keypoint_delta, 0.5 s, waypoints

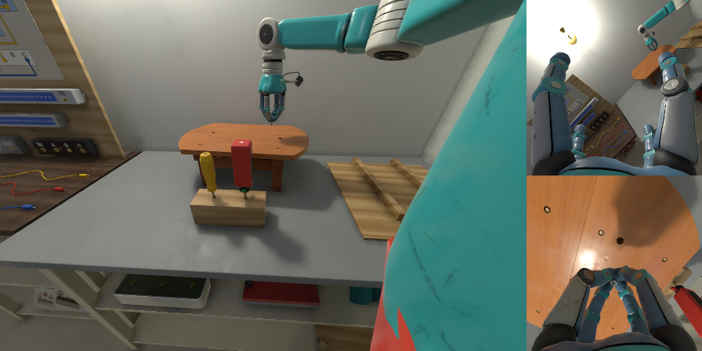R 29 142 591, 1 100 -1, -48 -1 -88, 0, tips 0 -6 122, 6 0 122, 0 6 122, -7 0 122. L -510 -211 -103, 37 7 93, 93 -5 -36, 126, tips 0 73 123, 73 0 123, 0 -73 123, -73 0 123. Base. Head -49 31. Camera 366, 0 52 85, 100 0 0

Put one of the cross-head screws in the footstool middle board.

R503499499499500500499500500t500509494i493501496m499486491r512500493 L502499499500501501500500501 B504502480
